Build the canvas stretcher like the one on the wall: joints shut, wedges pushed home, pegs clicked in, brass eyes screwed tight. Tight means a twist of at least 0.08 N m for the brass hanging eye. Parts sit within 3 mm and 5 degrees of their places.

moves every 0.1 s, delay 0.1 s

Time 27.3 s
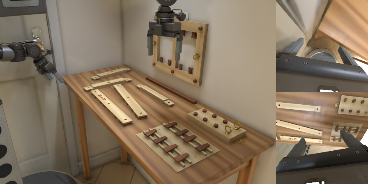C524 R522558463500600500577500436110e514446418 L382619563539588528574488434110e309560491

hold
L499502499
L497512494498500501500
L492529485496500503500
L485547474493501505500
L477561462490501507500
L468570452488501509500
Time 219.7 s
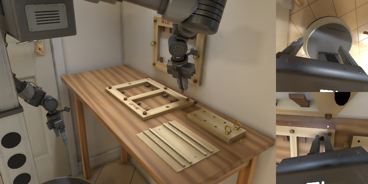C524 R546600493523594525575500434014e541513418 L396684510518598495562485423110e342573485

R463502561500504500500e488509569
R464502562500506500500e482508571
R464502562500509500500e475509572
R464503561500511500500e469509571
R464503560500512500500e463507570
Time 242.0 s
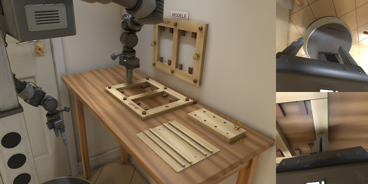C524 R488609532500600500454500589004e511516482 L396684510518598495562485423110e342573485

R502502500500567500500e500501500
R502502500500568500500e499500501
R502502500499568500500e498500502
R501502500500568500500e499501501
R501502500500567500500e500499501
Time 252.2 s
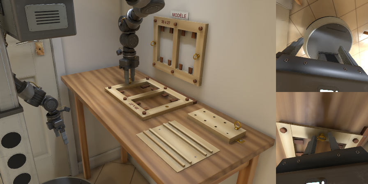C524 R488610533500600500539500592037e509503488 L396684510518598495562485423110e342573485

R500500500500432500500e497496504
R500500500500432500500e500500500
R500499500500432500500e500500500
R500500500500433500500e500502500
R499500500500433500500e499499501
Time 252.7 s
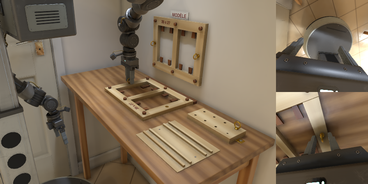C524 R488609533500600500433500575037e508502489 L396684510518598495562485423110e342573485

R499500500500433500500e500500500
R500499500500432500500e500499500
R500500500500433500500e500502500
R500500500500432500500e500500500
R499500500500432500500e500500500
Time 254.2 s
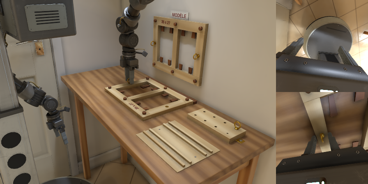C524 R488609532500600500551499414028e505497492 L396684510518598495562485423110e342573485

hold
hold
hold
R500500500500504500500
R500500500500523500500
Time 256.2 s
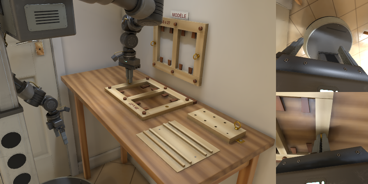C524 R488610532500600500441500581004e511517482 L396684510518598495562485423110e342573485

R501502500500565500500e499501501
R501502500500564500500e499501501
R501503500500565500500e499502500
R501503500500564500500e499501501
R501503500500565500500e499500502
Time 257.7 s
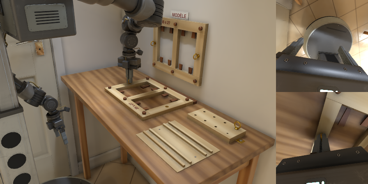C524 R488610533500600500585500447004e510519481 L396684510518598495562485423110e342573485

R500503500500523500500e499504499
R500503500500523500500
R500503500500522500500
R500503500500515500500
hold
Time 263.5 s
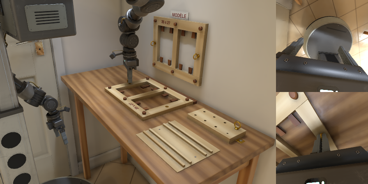C524 R488610533500600500476500597004e509505487 L396684510518598495562485423110e342573485

R500504499500507500500
hold
hold
hold
R500504499500504500500
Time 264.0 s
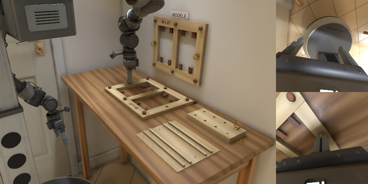C524 R488610533500600500483500599004e509505487 L396684510518598495562485423110e342573485

R500504499500507500500
R500504499500507500500
hold
hold
hold
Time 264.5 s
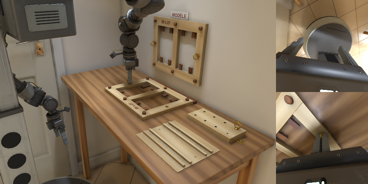C524 R488610532500600500490500600004e510506487 L396684510518598495562485423110e342573485

R500502499499500500519
R500501499499500500522
hold
hold
hold
R500498501
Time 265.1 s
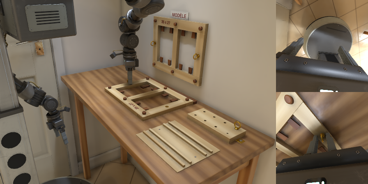C524 R488610532500600499490501600026e509506487 L396684510518598495562485423110e342573485

R500491501
R500481501
R501470500500503500500
R502464499500508500500
R506473498500524500500
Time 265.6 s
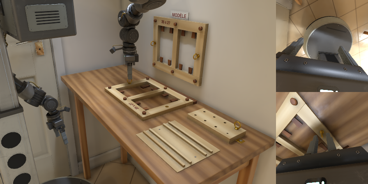C524 R489600532500600500494500600026e512499486 L396684510518598495562485423110e342573485

R509486498500539500500
R512499497500551500500e508510491
R513505498500555500500e507513490
R513507497500557500500e506515491
R513508497500557500500
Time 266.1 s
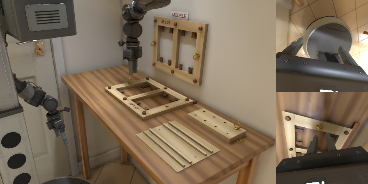C524 R494598531500600500567500574026e516503482 L396684510518598495562485423110e342573485

R513507497500556500500
R513509497500556500500e504511493
R513508497500556500500e503509495
R513509498500556500500e503510493
R512508498500555500500e503514491
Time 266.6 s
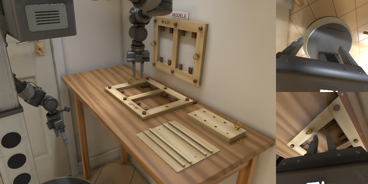C524 R500602530500600500600500491026e518509478 L396684510518598495562485423110e342573485

R512509497500552500500
R510507497500545499500
R508506498500537500500
R506504499500526500500
R504503499500517500500
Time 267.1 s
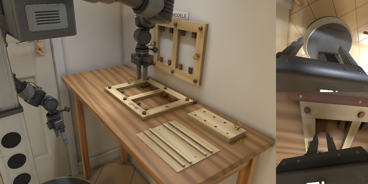C524 R505605529500600500570500429026e519515475 L396684510518598495562485423110e342573485

hold
R501500500500503500500
R500500500
hold
hold
R500508500500500499503
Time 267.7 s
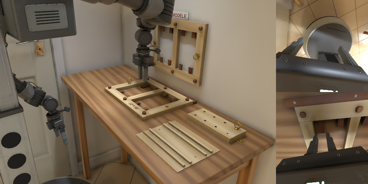C524 R505606529500600500565500424026e518516474 L396684510518598495562485423110e342573485

R500515500500501499500
R500521500
R500520500500501500500
R500518500
R499514500
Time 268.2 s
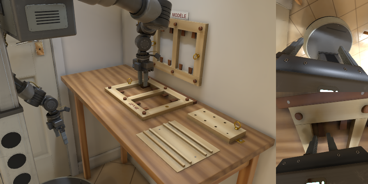C524 R505614529500600499564499423029e516521475 L396684510518598495562485423110e342573485

R500509500
hold
R500500500
hold
R500499499500501500491
hold
R500500500
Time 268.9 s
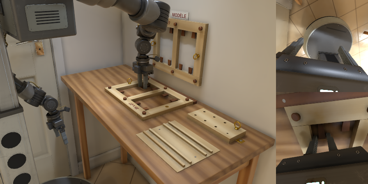C524 R505616529500600500563499422028e515522475 L396684510518598495562485423110e342573485

hold
hold
hold
R500500500500500500508
hold
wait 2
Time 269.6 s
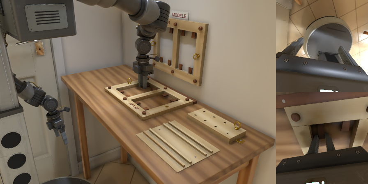C524 R505616529500600500563499422029e515522475 L396684510518598495562485423110e342573485

R500497500
R500491500
R500483500
R500476500e509484498
R500476500e508484499
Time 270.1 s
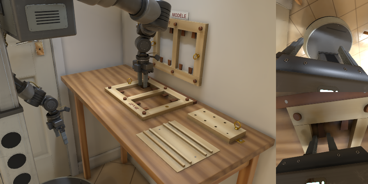C524 R505612529500600500563499422029e517519475 L396684510518598495562485423110e342573485

R500482500e506488499
R500491500500500501500e503495499
R500496500
hold
hold
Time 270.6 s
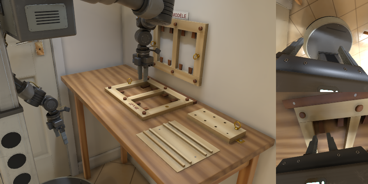C524 R505606529500600500563500422029e519516474 L396684510518598495562485423110e342573485

hold
R500508500500499500500
R500516500
R500522500500499500500
R500521500
R500517500
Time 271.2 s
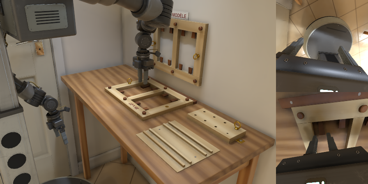C524 R505611529500600500564500423029e516520475 L396684510518598495562485423110e342573485

R500514499
R499508500
R500503500
hold
R500500500500500499490
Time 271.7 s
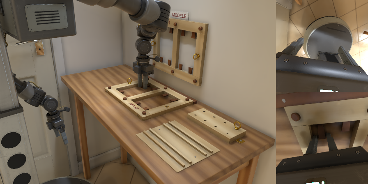C524 R505616529500600500564500423029e515522475 L396684510518598495562485423110e342573485

R500500500
hold
hold
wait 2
R498497499500501500500
R496493498500502500500
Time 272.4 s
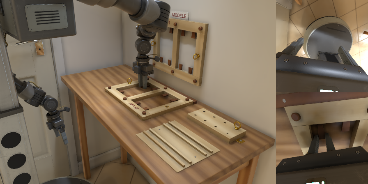C524 R505616529501600500564500423021e515522475 L396684510518598495562485423110e342573485

R495491498500503500500
R496492499500503500500
hold
R499498500500501500500
hold
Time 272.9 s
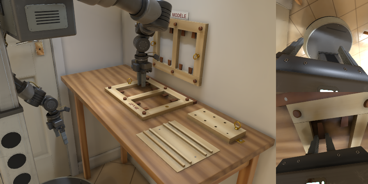C524 R503613528501600500561500421021e516521474 L396684510518598495562485423110e342573485

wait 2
R500503501500500500496
R500505502500500500509
R501505502
R502502502
R504500502
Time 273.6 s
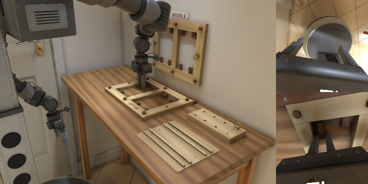C524 R504614529501600500561500421021e515522475 L396684510518598495562485423110e342573485

R505500503
R509500506
R512500507
R512499508
R509500506
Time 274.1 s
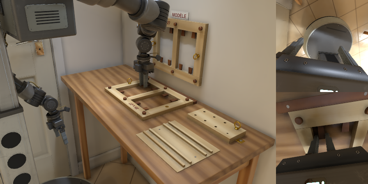C524 R507615531501600500561500421021e514521477 L396684510518598495562485423110e342573485

R505500504
hold
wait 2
R500500500500500500510
R500500500500500500507
hold
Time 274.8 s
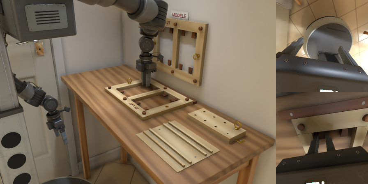C524 R509615533501600500561500421021e513521478 L396684510518598495562485423110e342573485

hold
R500495499
R500485499
R502477494500495500500e514484494
R503475484500484500500
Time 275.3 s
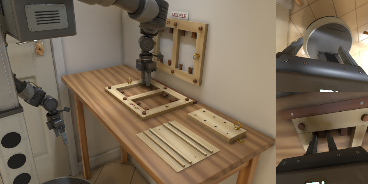C524 R509611532501600500561500421028e516518477 L396684510518598495562485423110e342573485

R506478468500470500497
R509483453500457500500e538476462
R511486443500448501500e539471456
R512487438499443501500e535471455
R512488438499441501500e531475451
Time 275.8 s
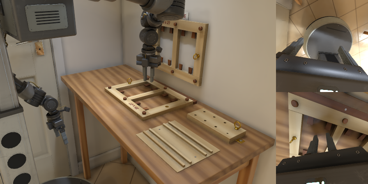C524 R513602513501600501596499471025e532506459 L396684510518598495562485423110e342573485

R514490439499441500500e527477449
R517491441500440500500e523483446
R521492443499441500500e519486445
R524494444499441501500e515487446
R526495447499442500500e511485449
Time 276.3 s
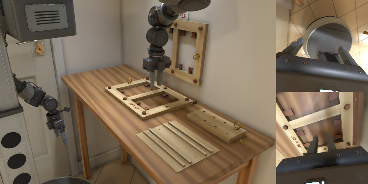C524 R521597485500600501577499564025e543498433 L396684510518598495562485423110e342573485

R528498449500441500500e508485449
R531499451500441500500
R535500452500441500500
R538500454500440500500
R541501456500441499500e498487462
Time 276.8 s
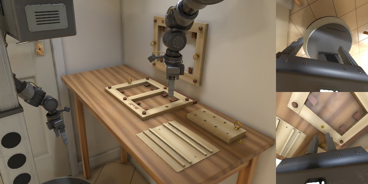C524 R536596461499600500491500600025e545491409 L396684510518598495562485423110e342573485

R542502459500441499500
R546503460500440499500
R548503462500440500500
R551504464500442500500
R553504465500442500500e498502490
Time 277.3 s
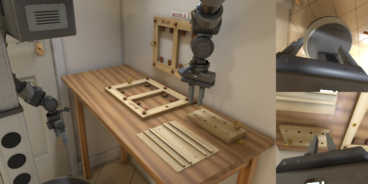C524 R557598441499600500412499548025e543487396 L396684510518598495562485423110e342573485

R551504469500445499500e499510492
R547504472500450499500e498515494
R540504475500457499500e498517496
R532502480500464500500e500511503
R524502485500473500500e502507507
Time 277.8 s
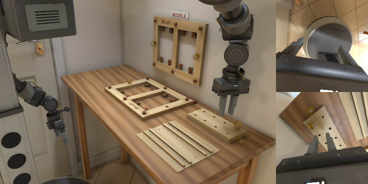C524 R579600427500600500405500469025e542493394 L396684510518598495562485423110e342573485

R517501491500481499500
R510500494500489499500
R505500497
R502500499500498500500
hold
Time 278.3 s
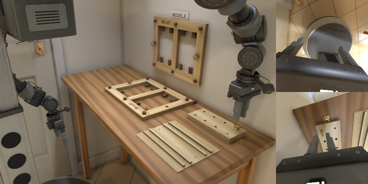C524 R586600423500600500415500447025e543494396 L396684510518598495562485423110e342573485

hold
hold
hold
R499502501500506500500
R499504501500511500500
R499506501500516500500
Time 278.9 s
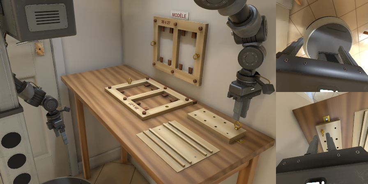C524 R585601423500600500412500453025e543495396 L396684510518598495562485423110e342573485

R500508501500517500500
R500513501500513500500
R500518500499507500500
R500518500
R500515500
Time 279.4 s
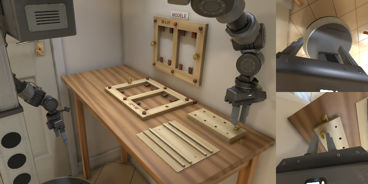C524 R586607423500600500405500469025e543500399 L396684510518598495562485423110e342573485

R500509500
hold
hold
R499499500
R499499500500500500475
hold
